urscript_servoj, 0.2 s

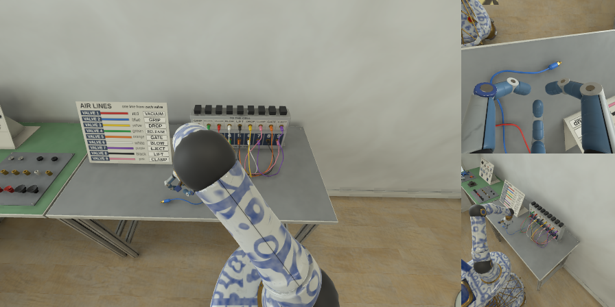R joints -57 40 -30 101 54 51 -56, 424 353 932, -11 34 -93, 64 74 20, 27, tips 0 -21 132, 19 10 133, -18 10 133. Torso joints 571. Base. Head 0 48. Camera 19 152 1594, 67 0 -74, 0 -100 0
servoj([-0.9873, 0.6992, -0.5219, 1.7680, 0.9460, 0.8887, -0.9782])
rq_move(207)
set_thumb([0.000, -0.021, 0.132])
set_index([0.019, 0.010, 0.133])
set_middle([-0.018, 0.010, 0.133])
set_torso([0.571])
set_base([0.000, 0.000, 0.0000])
set_head([0.0004, 0.8364])

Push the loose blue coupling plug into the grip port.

servoj([-0.8658, 0.7330, -0.4038, 1.7944, 1.1422, 0.8890, -1.1149])
rq_move(206)
set_thumb([0.000, -0.022, 0.133])
set_index([0.019, 0.011, 0.133])
set_middle([-0.019, 0.011, 0.133])
set_base([0.000, 0.000, 0.0001])
